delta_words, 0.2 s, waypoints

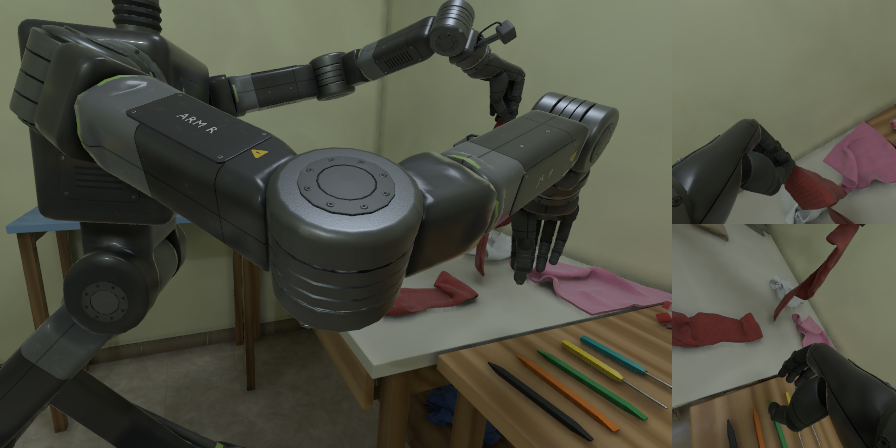R 275 197 516, 0 100 0, 42 0 91, 37, tips 15 21 124, 21 73 125, 4 73 125, -12 73 122, -28 75 109. L 354 -17 808, 29 94 15, -85 33 -41, 0, tips 13 -43 121, 21 -46 124, 2 -47 126, -13 -47 122, -27 -49 109. Base. Camera 1139, 1 26 96, 100 -4 0

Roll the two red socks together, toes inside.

R left 2 away 3 open 1t500500500i500500500m500499500r500499500l500500500 L right 3 down 4 near 3 ccw 5 tipright 1t506477488i498516492m503509495r500500500l500500500 B500500500
